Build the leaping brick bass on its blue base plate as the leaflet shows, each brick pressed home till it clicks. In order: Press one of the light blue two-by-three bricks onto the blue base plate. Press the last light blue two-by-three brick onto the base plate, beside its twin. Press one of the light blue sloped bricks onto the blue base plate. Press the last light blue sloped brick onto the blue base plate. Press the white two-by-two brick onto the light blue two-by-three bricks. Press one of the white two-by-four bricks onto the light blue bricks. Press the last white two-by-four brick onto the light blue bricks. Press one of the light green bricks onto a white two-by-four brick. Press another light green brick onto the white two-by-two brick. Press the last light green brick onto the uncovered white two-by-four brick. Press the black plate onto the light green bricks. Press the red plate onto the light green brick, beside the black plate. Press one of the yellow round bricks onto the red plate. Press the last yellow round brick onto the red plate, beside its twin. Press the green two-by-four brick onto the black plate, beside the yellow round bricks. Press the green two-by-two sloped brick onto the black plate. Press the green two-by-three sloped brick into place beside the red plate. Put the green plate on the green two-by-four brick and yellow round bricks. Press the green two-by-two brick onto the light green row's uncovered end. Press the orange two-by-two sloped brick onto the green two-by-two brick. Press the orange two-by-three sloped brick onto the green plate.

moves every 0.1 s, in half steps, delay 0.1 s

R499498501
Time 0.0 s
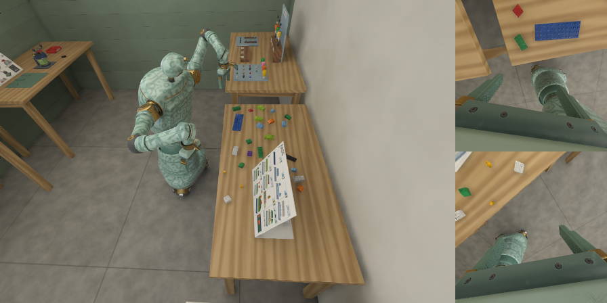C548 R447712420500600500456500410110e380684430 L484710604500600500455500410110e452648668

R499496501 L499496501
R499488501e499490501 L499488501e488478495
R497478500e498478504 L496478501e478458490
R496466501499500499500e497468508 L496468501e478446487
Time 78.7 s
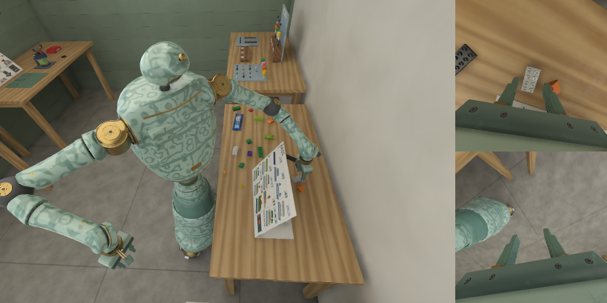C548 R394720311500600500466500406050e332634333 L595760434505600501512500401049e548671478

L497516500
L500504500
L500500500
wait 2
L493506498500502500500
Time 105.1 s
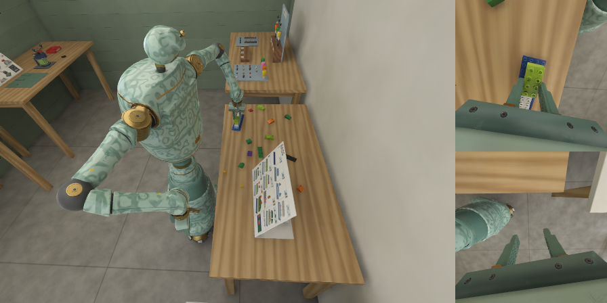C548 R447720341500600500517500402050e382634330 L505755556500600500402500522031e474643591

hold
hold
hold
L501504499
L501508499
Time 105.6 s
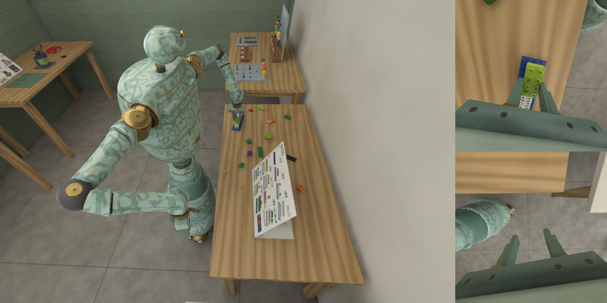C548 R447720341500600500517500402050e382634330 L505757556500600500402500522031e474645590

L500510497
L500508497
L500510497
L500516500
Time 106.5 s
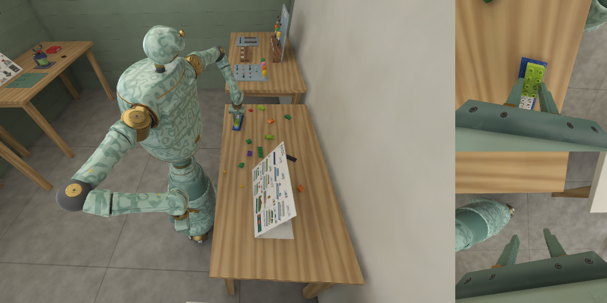C548 R447720341500600500517500402050e382634330 L505760556500600501402500522031e475648590

L500504500
L500502500
hold
hold
L500502500500500500514
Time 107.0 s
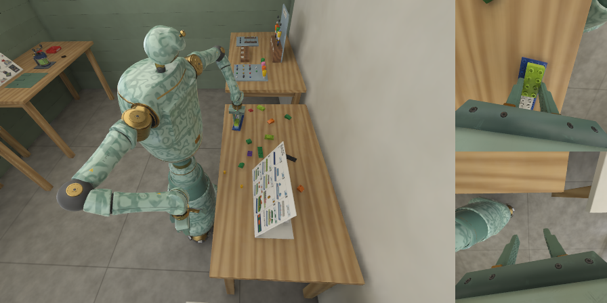C548 R447720341500600500517500402050e382634330 L505760556500600501402500522031e475647590

hold
hold
hold
L499488499500500500504
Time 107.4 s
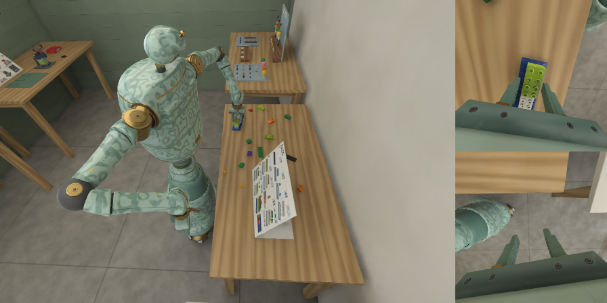C548 R447720341500600500517500402050e382634330 L505760556500600501403500522045e475648590

L499472499
L516458494500488500500
L542452484499466501500
L570460473499446501500
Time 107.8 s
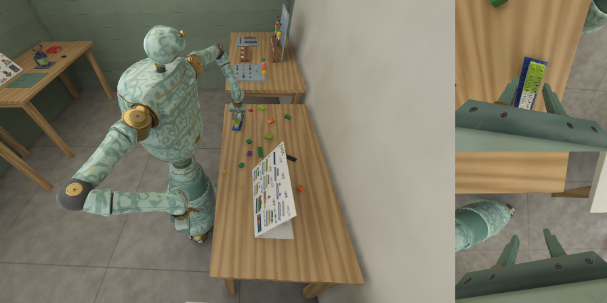C548 R447720341500600500517500402050e382634330 L506755555500600501402500519049e475645591

L591476461500432500500
L606492451500424500500e550550463
L615504446500422500500
L618510443500422500500
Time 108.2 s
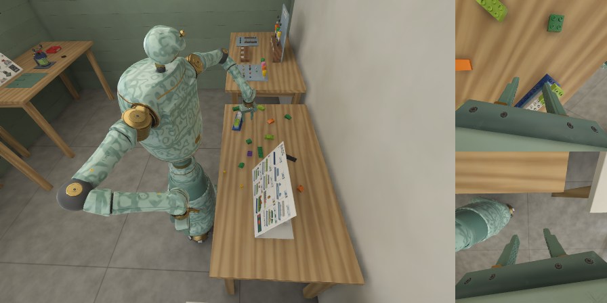C548 R447720341500600500517500402050e382634330 L527749546500600500406500467049e480650586

L615518440500422500500
L610524440500422500500
L603532441500422500500
L587538444500426500500
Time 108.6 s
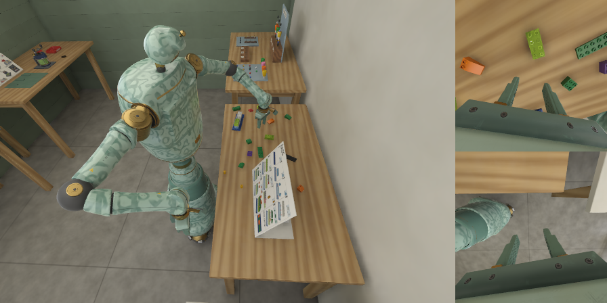C548 R447720341500600500517500402050e382634330 L550753534499600500437499422049e494663571

L567542451501432499500
L542542466501448499500
L521540481500470497500
L506532495500488497500
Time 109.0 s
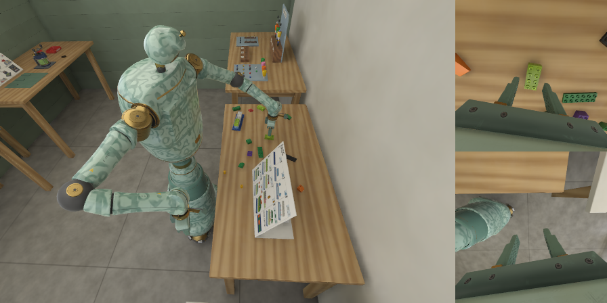C548 R447720341500600500517500402050e382634330 L562761524499600500476499403049e503672552

hold
hold
hold
L494508500
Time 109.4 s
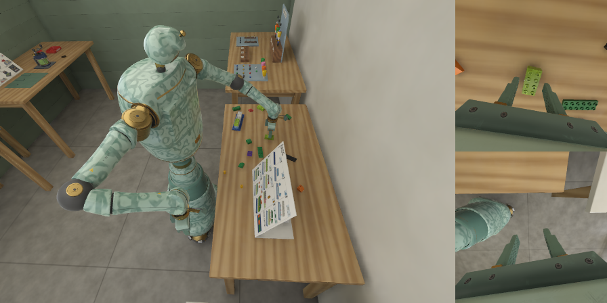C548 R447720341500600500517500402050e382634330 L563764524500600500478500402049e504674548

L492514500
L492522500
L497524500501500499500
L500522500
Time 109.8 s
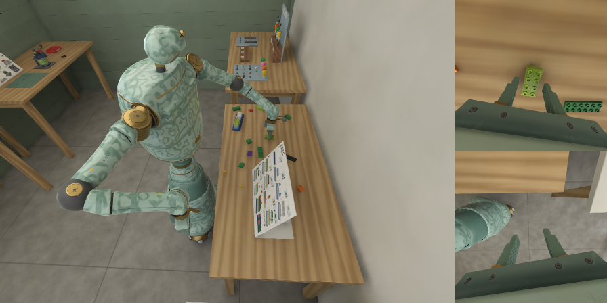C548 R447720341500600500517500402050e382634330 L561767524500600500478500402049e503675547

L500516500500500500460
L499508501500500500460
L499502501500500500460
hold
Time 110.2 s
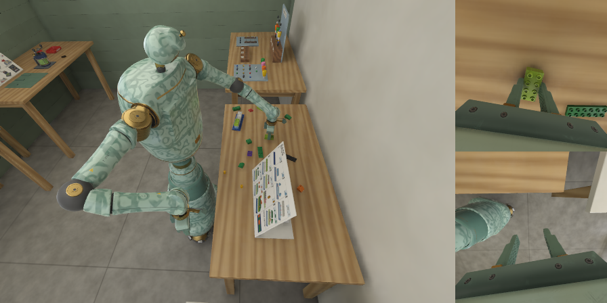C548 R447720341500600500517500402050e382634330 L561770524500600500478500402031e503677544

L500498500
L500486500
L499468501500498500500
L489450512500488500500
L477442528500474500500
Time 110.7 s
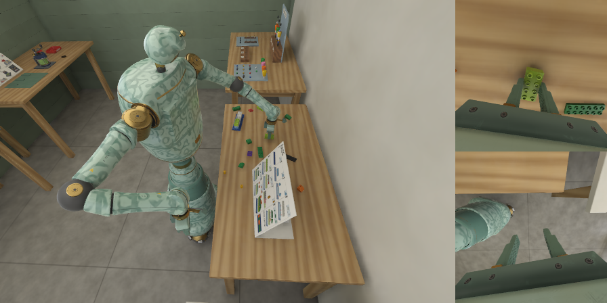C548 R447720341500600500517500402050e382634330 L561769524500600500478500402031e503676547

L456440550499454501500
L435444566499436501500e460444603
L419450575500428503500
L412456576498426504500
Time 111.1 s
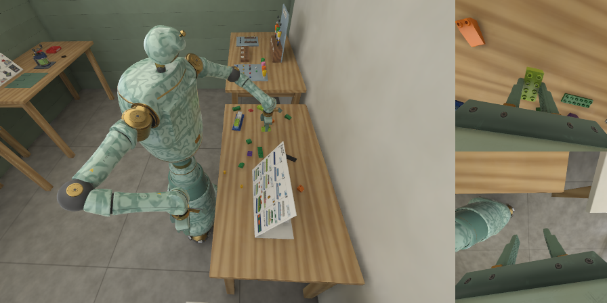C548 R447720341500600500517500402050e382634330 L553756533501600501509501400031e497667565

L405464577498426504500
L402470576499428501500
L401478575499428501500
L401484575499426501500
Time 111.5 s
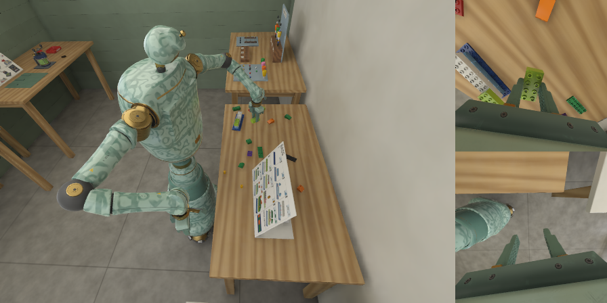C548 R447720341500600500517500402050e382634330 L535748549500600501557500418031e485653583

L404494575500426503500
L412504573500430503500
L428516561499440501500
L448524547500452500500
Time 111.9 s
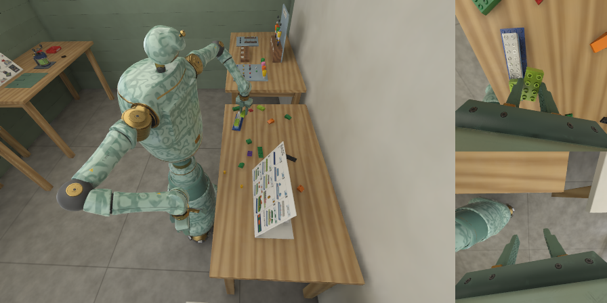C548 R447720341500600500517500402050e382634330 L517747562500600500588500452031e473639592

L470528527500472500500
L490528509
L499520501
hold
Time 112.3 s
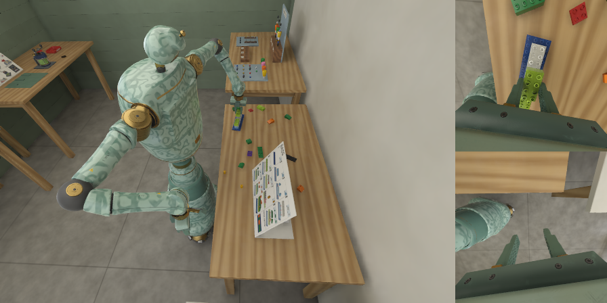C548 R447720341500600500517500402050e382634330 L508753571500600500598500479031e472638592

hold
hold
hold
L500506494
L500514492
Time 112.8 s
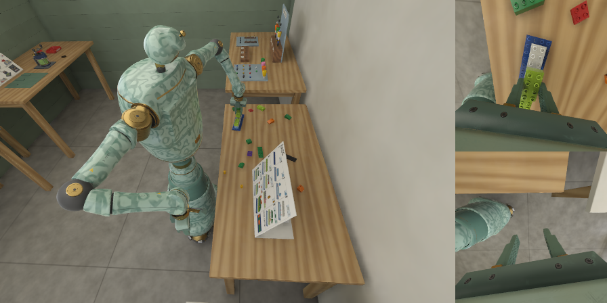C548 R447720341500600500517500402050e382634330 L508754571500600500598500478031e472639592

L499520493
L497518497
L499514499
L499508499
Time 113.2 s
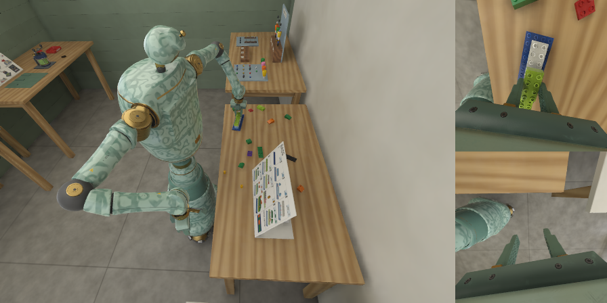C548 R447720341500600500517500402050e382634330 L508757570500600500598500478031e473642591

L497506500
L497508500
L499512501
L500514500
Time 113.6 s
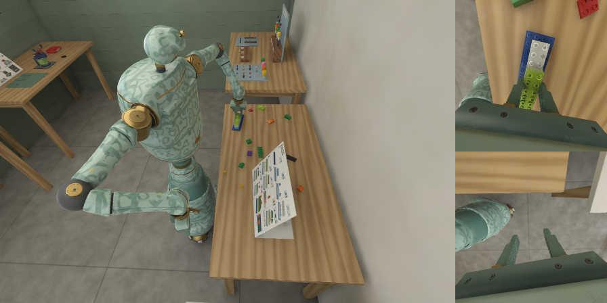C548 R447720341500600500517500402050e382634330 L508759569500600500598500478031e474643591

L500520500500500500500
L500522500
L500520500
L500516500
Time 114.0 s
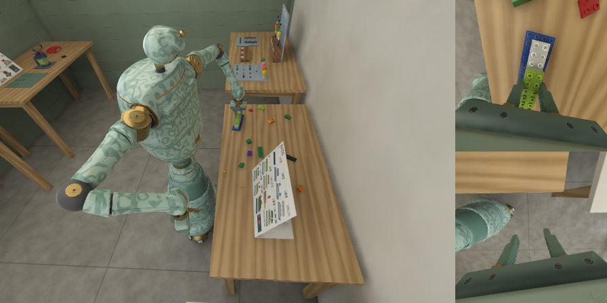C548 R447720341500600500517500402050e382634330 L508760569500600500598500478031e474644591

L500510500
L500502500
L500500500
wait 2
L500500500499500501514
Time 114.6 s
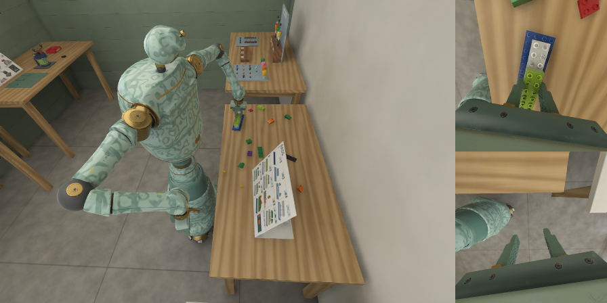C548 R447720341500600500517500402050e382634330 L508760569500600500598500478031e474644591

hold
L500500500500500500500
hold
L497496500500500500504
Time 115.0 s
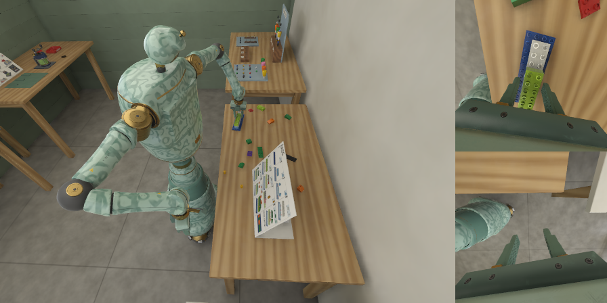C548 R447720341500600500517500402050e382634330 L508760569500600500598500478045e474644591

L500482500
L507462505500498500500
L530446522500490500500
L556438541500478500500
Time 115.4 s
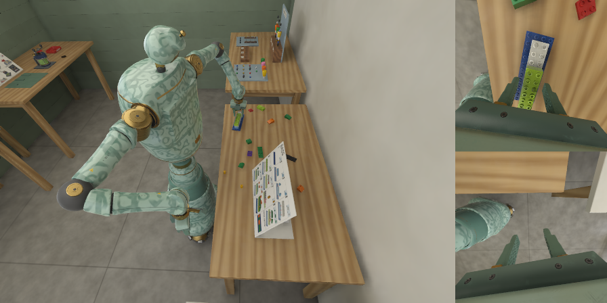C548 R447720341500600500517500402050e382634330 L508756570500600500598500479049e473641592

L581444564501466501500
L593456580501458501500
L591466596503448500500
L577472605503440500500
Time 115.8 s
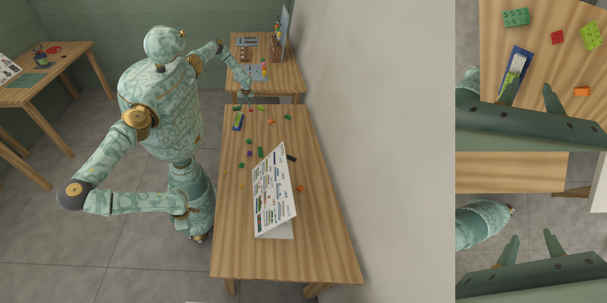C548 R447720341500600500517500402050e382634330 L523745582499600501600501501049e473638592

L548476608503436500500
L520480603503436500500
L497488581503450500500
L489494550501468499500
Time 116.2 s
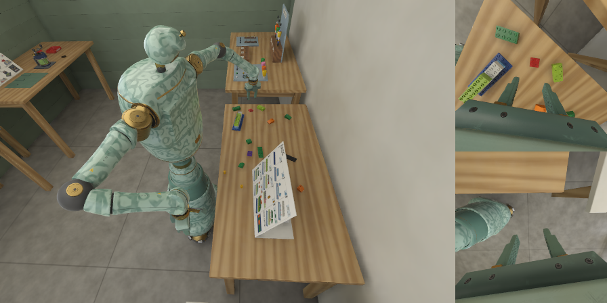C548 R447720341500600500517500402050e382634330 L534740603498600501590501544049e477643590

L490498525501486499500
hold
hold
hold
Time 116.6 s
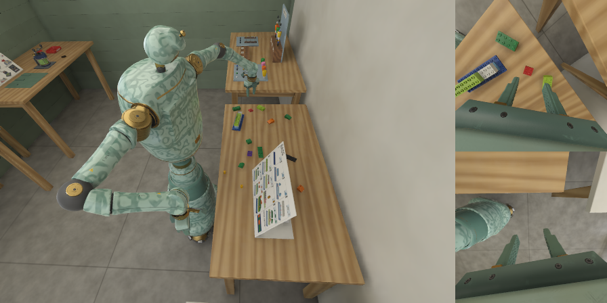C548 R447720341500600500517500402050e382634330 L533739610498600501583501556049e476643590

hold
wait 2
L501498499e493506501
Le493508501
hold
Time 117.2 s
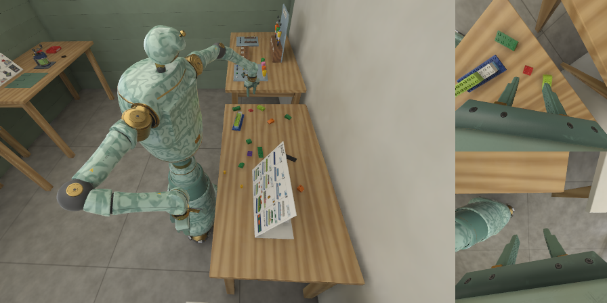C548 R447720341500600500517500402050e382634330 L533739609498600502583501556049e476643590

Le493510501
L501500499
Le489518502
Le489518502
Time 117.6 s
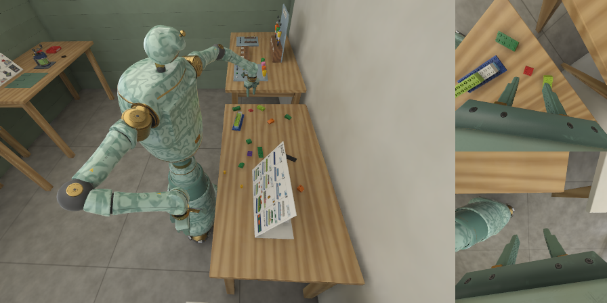C548 R447720341500600500517500402050e382634330 L533739609498600501583501556049e475645590

Le484522501
L504498499e485524498
Le485530498
L501498499501500499500e483534499
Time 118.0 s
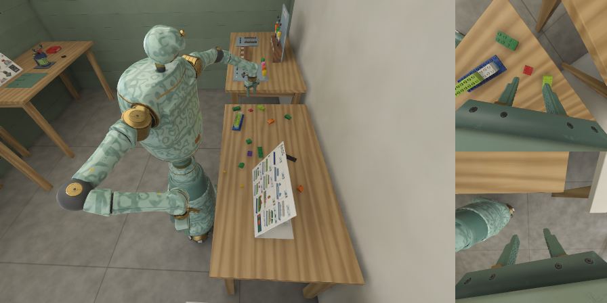C548 R447720341500600500517500402050e382634330 L533739609498600501583501556049e472650590

L500498500e485528498
hold
hold
hold
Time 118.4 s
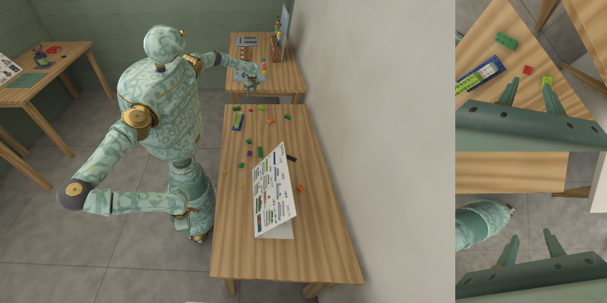C548 R447720341500600500517500402050e382634330 L533739609498600502583500556049e469655590

L500500500
R500508500e501506499 L500508500e503504500
R500524500e504518499 L499524501e507512502
R500540500e509526498 L500540500e510522502
R500546500e510530496 L501546499e511528501
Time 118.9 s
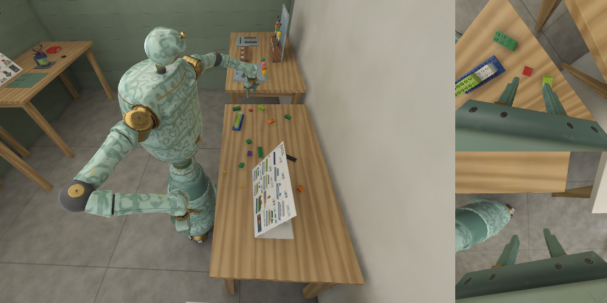C548 R447724341500600500517500402050e382636330 L532743610498600502583500556049e470656590

R500542500e509528498 L501544499e511526501
R501530499e506524498 L500532500e511512503
R499514499e503512500 Le511494506
hold
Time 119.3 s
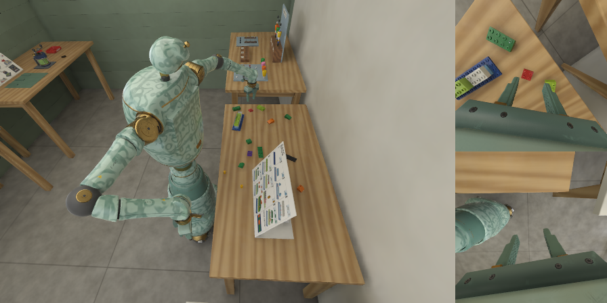C548 R447732342500600500517500401050e384642329 L533751609498600502583500556049e472661590

hold
hold
hold
B500500499
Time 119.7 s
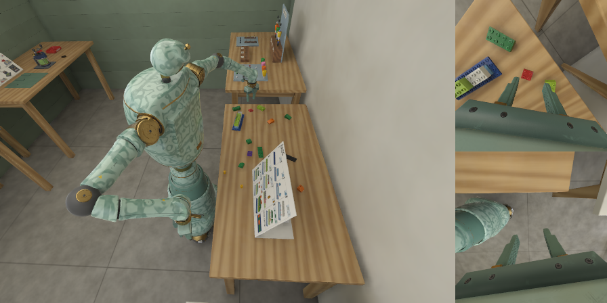C548 R447731341500600500517500401050e384642329 L533750610499600502583500556049e473660591

B503504490
B508511473
B514518454
B518523442
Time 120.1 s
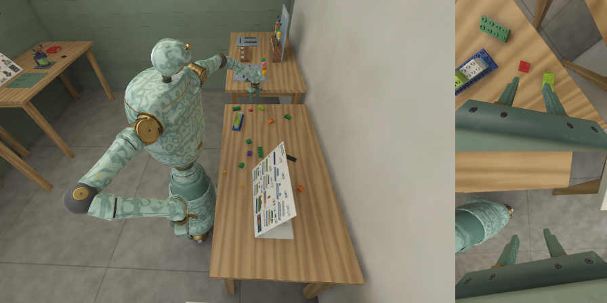C548 R443732342500600500512500401050e381642332 L542750605499600502585500552049e479660590

B520525438
B518523442
B514518453
R497500500 B509512470
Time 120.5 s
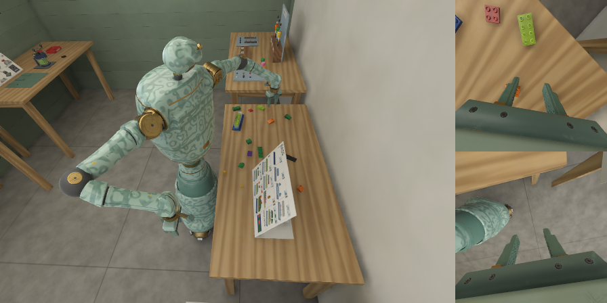C548 R434731345500600500497500400050e370642346 L572751590499600502592500539049e509660584

hold
hold
hold
hold
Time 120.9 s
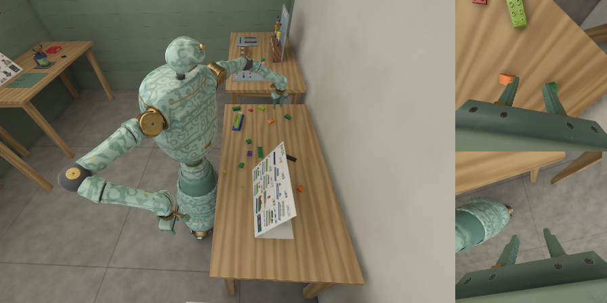C548 R431731346500600500492500400050e367642350 L581751584499600502594500534049e519660581

hold
L497512508
L496522517499496499500
L511522522493490493500
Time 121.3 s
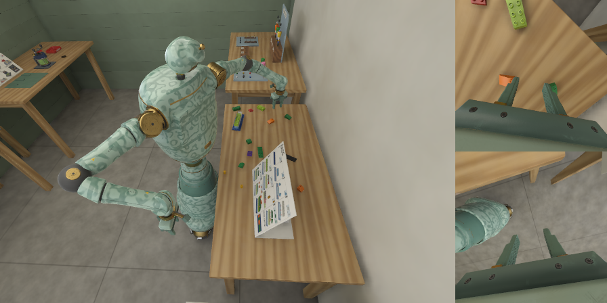C548 R431731346500600500492500400050e367642350 L581752585499600502594500534049e518660581

L531512523488482487500
L536486532479474479500
L527462545476470476500
L496452562487470488500
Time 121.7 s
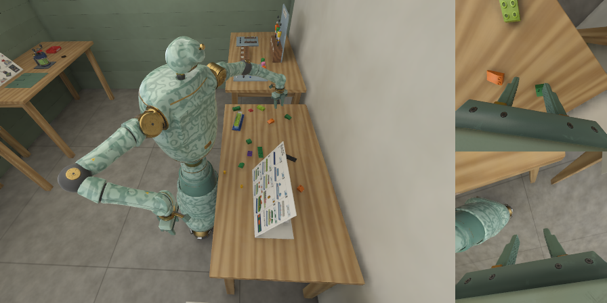C548 R431732346500600500492500400050e367642350 L586752591510599491588495548049e517667580

L462466566501470507500
L434498559510474518500
L415530546513480521500
L403556538512484519500
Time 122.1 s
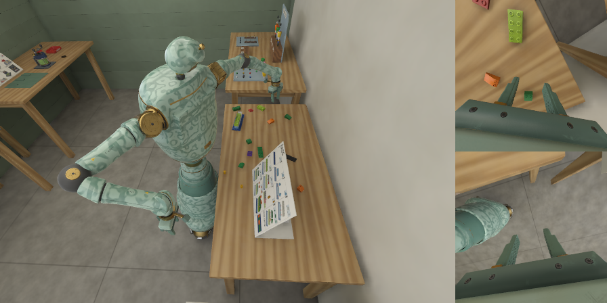C548 R431731346500600500492500400050e367642350 L580747602510599493578497563049e515658584

L403566533508486515500
L424562522504490507500
L448552514503494503500
L476534506
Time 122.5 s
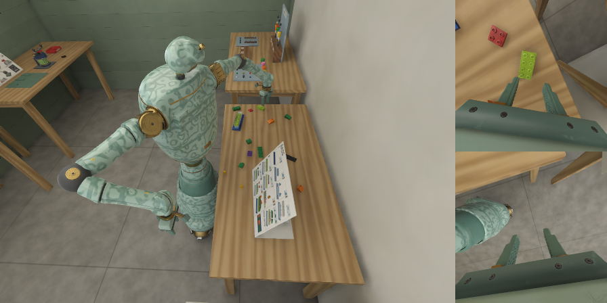C548 R431731346500600500492500400050e367642350 L560760609500600500571500571049e508660587

L491520502
L500508500
L500502500
hold
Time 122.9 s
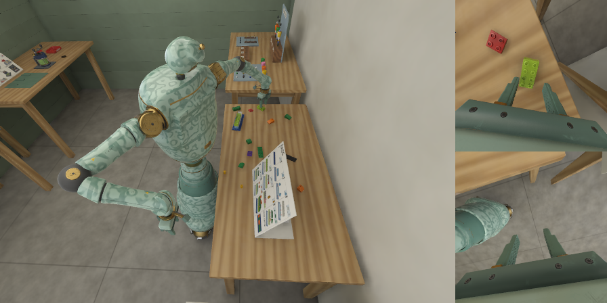C548 R431731346500600500492500400050e367642350 L558765610500600500570500571049e507664587

hold
L492506497499498499500
L485514495499494499500
L486522496
L496524501
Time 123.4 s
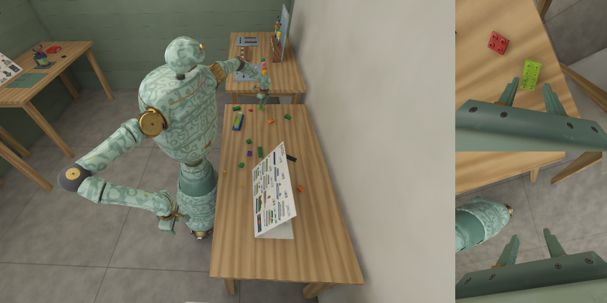C548 R431731346500600500492500400050e367642350 L557766609500600500569500572049e506664587

L501522501
L500516500500500500460
L500508500500500500460
L500502500500500500462
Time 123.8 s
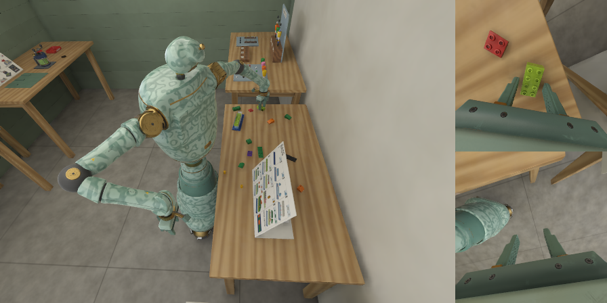C548 R431731346500600500492500400050e367642350 L556770609500600499569500573038e506669585

hold
hold
L499494499
L499484499
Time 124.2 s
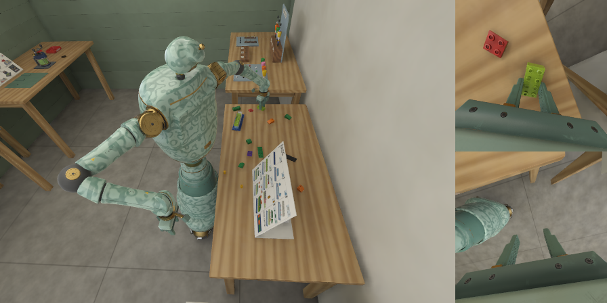C548 R431732346500600500492500400050e367642350 L556771609500600499569500573031e506669585

L500472500
L506462498500502500500
L525452492501508501500
L548442484501518504500
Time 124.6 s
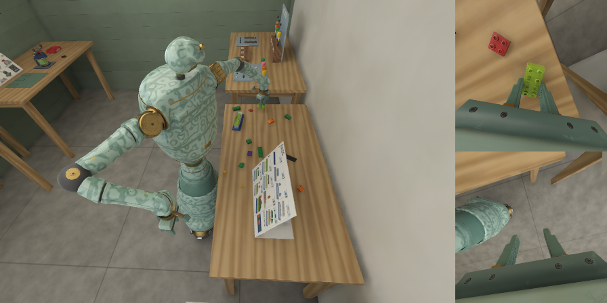C548 R431731346500600500492500400050e367642350 L556766609500600500569500573031e506663587

L561426472499528511500
L562408464500534518500e549468480
L543394459500540527500e538472482
L521390457500542530500
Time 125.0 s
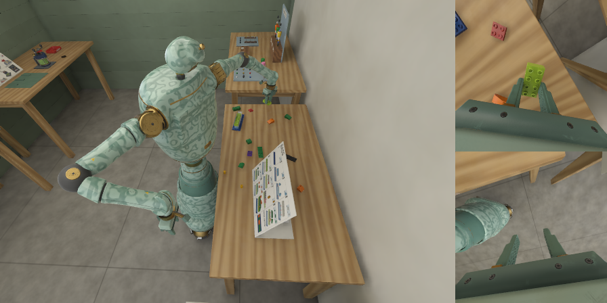C548 R431731346500600500492500400050e367642350 L566753605495600500578504562031e514656584

L495402459496542525500
L475416460495538518500
L451432466493538507500
L431446470492538497500e400556535
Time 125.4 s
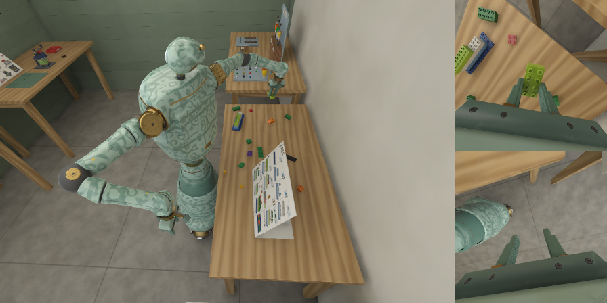C548 R431732346500600500492500400050e367642350 L570732596478598503591519537031e513655585

L408468475491536487500e372568531
L392486478491534481500e352566520
L381506480493532480500e344568502
L376520481494528481500e344568481
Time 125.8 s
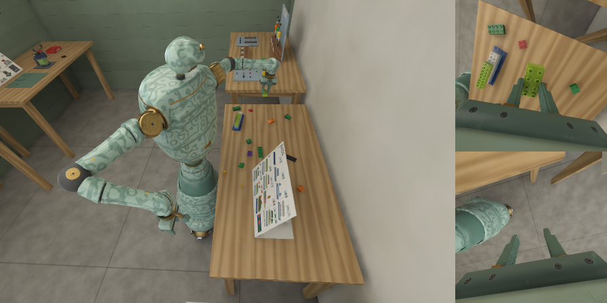C548 R431731346500600500492500400050e367642350 L552723590486599502599514507031e488668592

L378538483495524486500e352568460
L383550486496522490500e363568442
L390566488499520493500e380572425
L403578490499516496500e400572412
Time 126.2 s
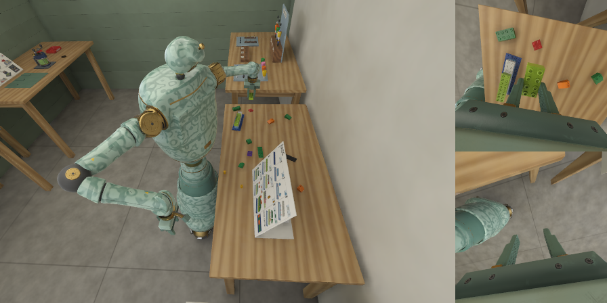C548 R431731346500600500492500400050e367642350 L528730586498600501599502488031e457682585

L427590493499510499500
L453592496500506500500
L477572499
L493546501
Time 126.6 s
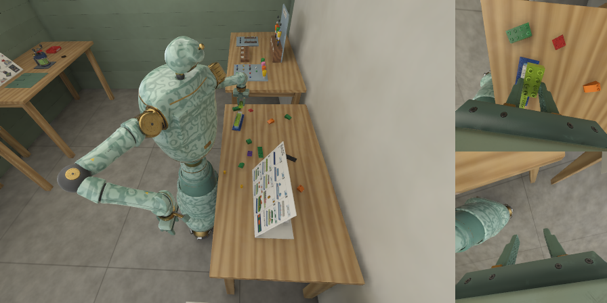C548 R431731346500600500492500400050e367642350 L513745585500600499598500479031e442696568

L500522500
hold
L500500500
hold
